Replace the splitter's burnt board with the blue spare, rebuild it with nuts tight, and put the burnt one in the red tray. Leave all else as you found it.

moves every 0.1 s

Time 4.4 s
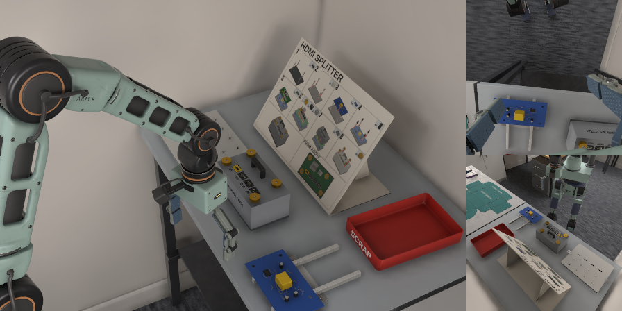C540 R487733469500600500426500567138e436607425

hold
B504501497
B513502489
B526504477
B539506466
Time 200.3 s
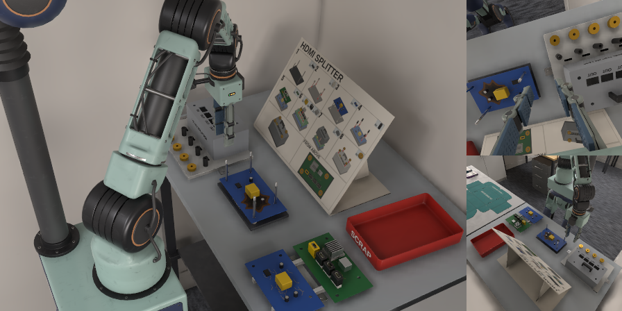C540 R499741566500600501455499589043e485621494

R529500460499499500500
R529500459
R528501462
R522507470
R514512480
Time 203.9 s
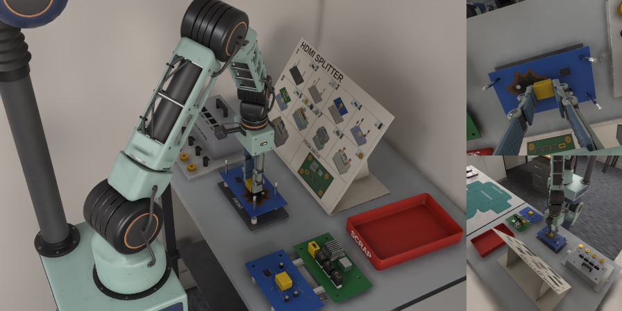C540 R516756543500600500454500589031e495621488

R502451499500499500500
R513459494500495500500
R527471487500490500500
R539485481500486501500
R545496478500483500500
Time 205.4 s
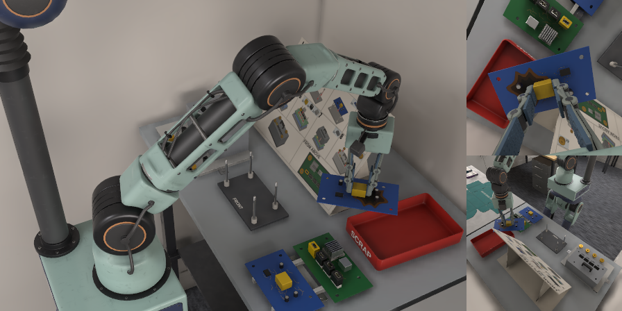C540 R579737515499600500402499518031e519630463

R551503492500470499500
R549508494500469499500
R544520495500473499500
R535531497501479498500
R521535499501486498500
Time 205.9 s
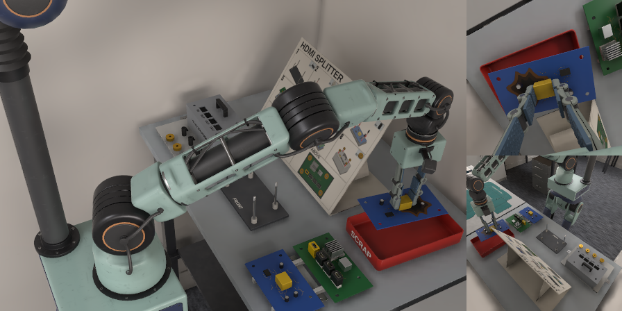C540 R603746512499600501406499467031e534652464

R509531500500494498500e510521500
R503518501500498499500e505511499
hold
hold
R499500501
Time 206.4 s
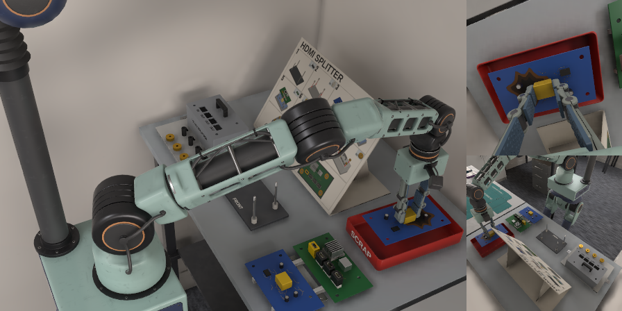C540 R606755511500600501408500462031e537658464

hold
hold
R497512500
R494525500
R495530500
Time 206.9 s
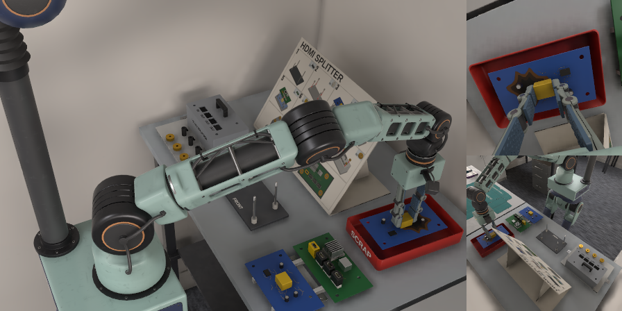C540 R605759512500600501408500462031e538659464

R499525499
R500519500
R500512500
R500505500
R500503500
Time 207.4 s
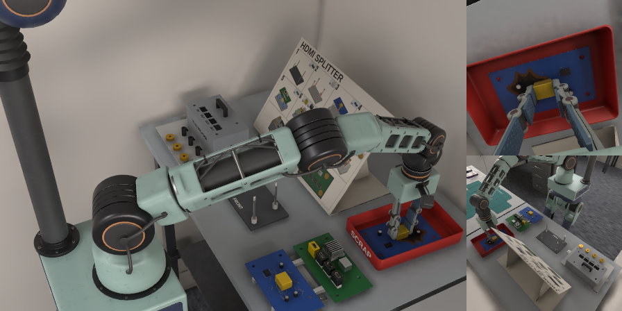C540 R604769511500600500408500462031e539664465

hold
hold
R500503500500499500512
hold
hold
hold
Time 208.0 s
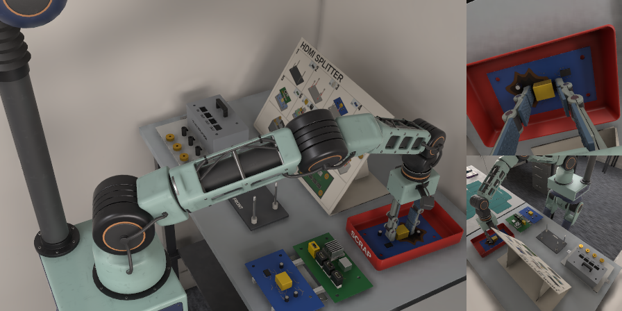C540 R604770512499600500408499461043e539665465

hold
hold
hold
R500482500
R499464500501501500500
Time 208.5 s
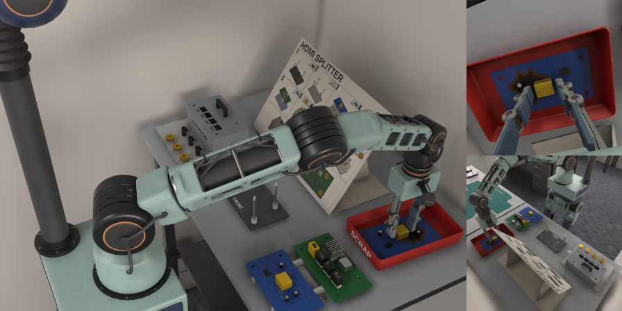C540 R605765512500600500408500461043e539663465

R495454498501503500500
R489455494500506500500
R477463488499513500500
R465474481499520501500
R458487478500524501500
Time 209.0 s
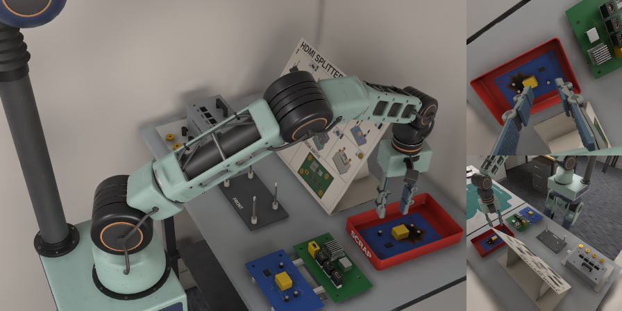C540 R592745505501600500401501484043e529642458

R456496476500526501500e473462482
R454500476500527501500
R454500476500527501500
R454500475500527501500
R454500476500527502500
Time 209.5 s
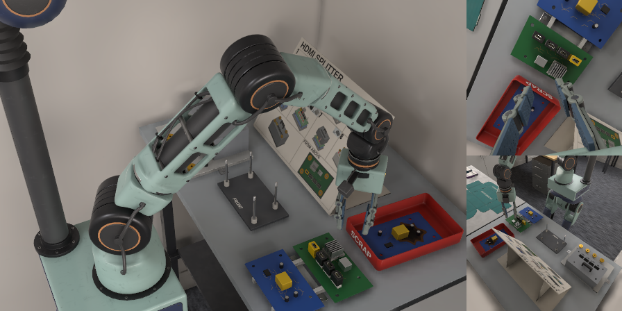C540 R567745492501600501406501535043e513622452

R454500476500527502500
R455500476500526501500
R454501476500526501500
R454501476500527502500
R455502476500526502500
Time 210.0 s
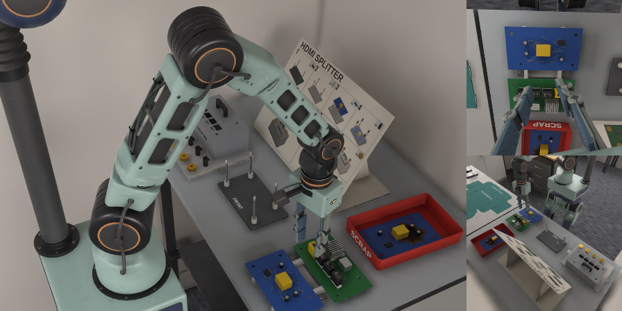C540 R542745479501600501436499577043e493609450

R458505477499524501500
R469514484499518501500
R483522492500510501500
R494517496500504501500
hold
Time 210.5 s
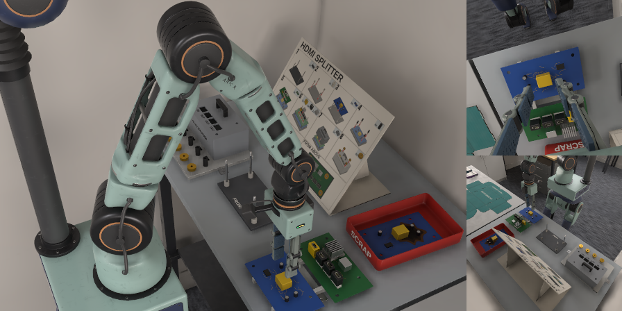C540 R531752472500600501455499589043e489608451

R499500500
hold
R501502500
R502515501
R502528502
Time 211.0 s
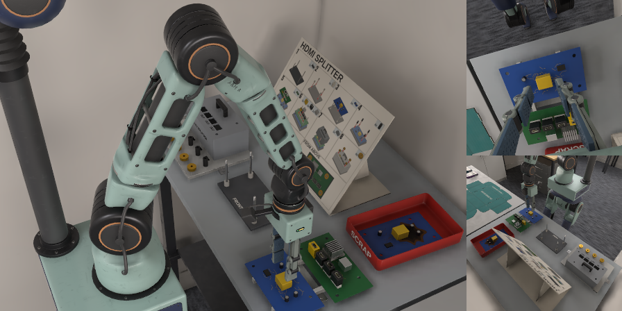C540 R531757473500600501455499589043e492609451

R501532502
R500528500
R500516499500501500500
hold
hold
